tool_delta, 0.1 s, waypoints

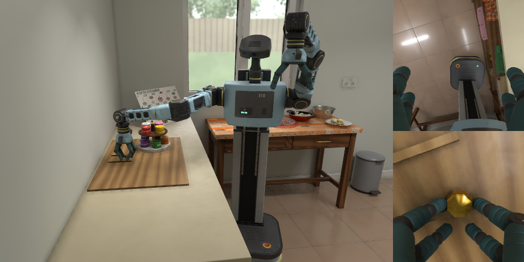R -375 565 1370, 0 100 0, 98 0 -18, 30, tips 19 -22 132, 19 25 132, -19 16 131, -19 -16 131. L 353 151 1049, 0 100 0, -99 0 16, 112, tips 19 66 131, 19 -66 131, -19 -66 131, -19 66 131. Base. Camera 605, 0 30 95, 100 0 0

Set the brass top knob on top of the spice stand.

R500500500500500501480t500526489i500464484m500471484r500530483 L500500500500500500500 B500500500
